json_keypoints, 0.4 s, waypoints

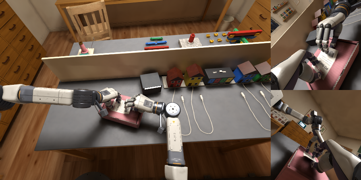R 594 -180 96, 1 76 -64, -2 64 76, 18, tips 15 28 124, 23 61 125, 7 61 125, -10 41 64, -22 40 58. L 596 -96 84, 4 -1 -100, -91 42 -4, 29, tips 15 -25 125, 24 -69 125, 6 -69 125, -10 -40 66, -22 -39 60. Base. Camera 335 -335 696, 51 21 -83, 30 -95 -5
{"right": {"points": [591.9, -272.0, 173.1, 593.9, -192.6, 81.2, 593.1, -168.0, 110.2], "thumb": [14.8, 28.0, 124.3], "index": [23.3, 60.9, 124.9], "middle": [6.6, 61.2, 125.0], "ring": [-10.2, 41.0, 64.3], "little": [-21.7, 39.8, 57.6]}, "left": {"points": [591.6, -95.4, 204.2, 573.7, -86.0, 83.3, 618.4, -106.6, 85.2], "thumb": [14.7, -24.9, 124.6], "index": [23.6, -69.1, 125.3], "middle": [6.3, -69.4, 125.0], "ring": [-10.0, -40.4, 66.4], "little": [-21.7, -38.6, 59.6]}, "base": [0.0, 0.0, 0.000]}

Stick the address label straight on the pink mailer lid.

{"right": {"points": [593.4, -272.8, 172.4, 595.2, -192.3, 81.8, 594.5, -170.0, 108.2], "thumb": [15.9, 31.0, 124.6], "index": [23.3, 61.0, 124.9], "middle": [6.6, 61.3, 125.0], "ring": [-10.2, 40.0, 65.9], "little": [-21.1, 39.2, 59.6]}, "left": {"points": [591.9, -95.7, 197.1, 572.5, -85.0, 76.4, 619.3, -106.6, 78.0], "thumb": [15.6, -23.6, 125.0], "index": [23.8, -69.5, 125.0], "ring": [-10.0, -40.1, 66.1], "little": [-21.5, -38.6, 59.6]}}
